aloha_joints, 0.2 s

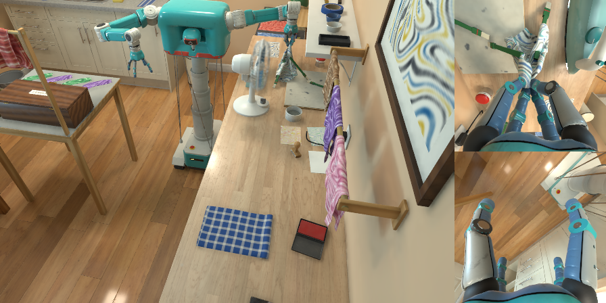R joints 58 63 -46 124 87 -101 -20, 373 -257 1025, 0 0 -100, 1 100 0, 126, tips 0 -73 123, 72 0 123, 0 72 123, -72 0 123. L joints -65 64 87 119 -80 114 -54, 86 607 1133, 0 0 -100, 70 -71 0, 0, tips 0 7 124, 9 0 126, 0 -6 128, -5 0 127. Torso joints 498. Base. Camera 1994 627 2011, -71 -15 -69, -20 98 -1
[-1.128, 1.119, 1.513, 2.069, -1.394, 1.998, -0.936, 0.00, 0.000, 0.007, 0.124, 0.009, 0.000, 0.126, 0.000, -0.006, 0.128, -0.005, 0.000, 0.127, 1.004, 1.102, -0.798, 2.167, 1.522, -1.769, -0.346, 1.00, 0.000, -0.073, 0.123, 0.072, 0.000, 0.123, 0.000, 0.072, 0.123, -0.072, 0.000, 0.123, 0.498, 0.000, 0.000, 0.000]

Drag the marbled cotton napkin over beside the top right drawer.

[-1.126, 1.166, 1.530, 2.046, -1.372, 2.009, -0.907, 0.00, 0.000, -0.007, 0.116, -0.014, 0.000, 0.111, 0.000, 0.020, 0.113, 0.017, 0.000, 0.112, 1.004, 1.102, -0.798, 2.167, 1.522, -1.769, -0.346, 1.00, 0.000, -0.073, 0.123, 0.072, 0.000, 0.123, 0.000, 0.072, 0.123, -0.072, 0.000, 0.123, 0.498, 0.000, 0.000, 0.000]
